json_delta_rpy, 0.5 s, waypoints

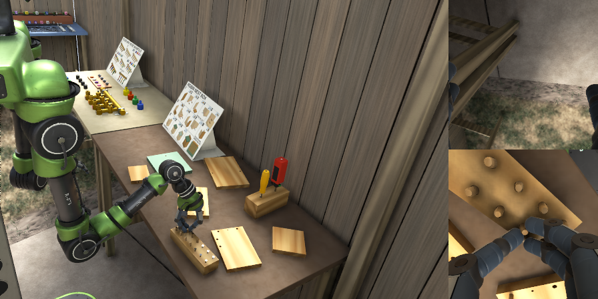R 477 -248 907, 0 -1 -100, -75 66 0, 0, tips 0 -8 146, 12 11 147, -12 7 147. L 255 488 743, 20 21 -96, -97 -7 -22, 126, tips 0 75 145, 12 -74 147, -12 -74 147. Base. Camera -60 -1081 1781, 54 69 -48, 82 -57 11

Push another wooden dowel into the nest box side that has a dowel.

{"right": {"position": {"x": 1.3, "y": 0.5, "z": 23.5}, "thumb": {"thumb_x": 0.0, "thumb_y": 1.5, "thumb_z": -0.7}, "index": {"index_x": 0.0, "index_y": -0.7, "index_z": -0.4}, "middle": {"middle_x": 0.0, "middle_y": 0.5, "middle_z": 0.0}}, "left": {"position": {"x": 0.0, "y": -0.7, "z": -0.1}, "rotation": {"roll": 0.0, "pitch": 0.1, "yaw": 0.0}}}
